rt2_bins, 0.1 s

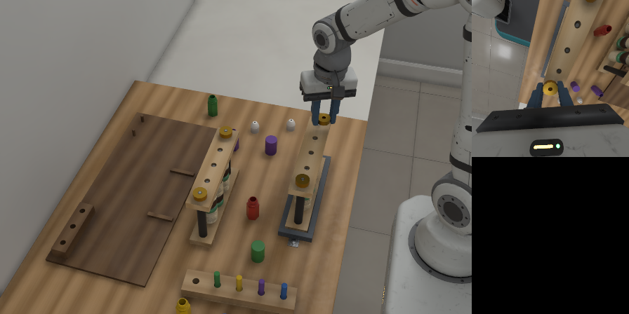R 360 -212 184, 0 1 -100, 91 41 0, 28. Base. Camera 274 777 1082, 19 -66 -72, -96 -27 -1

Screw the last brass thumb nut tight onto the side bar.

0 128 128 128 128 128 134 254 128 128 128
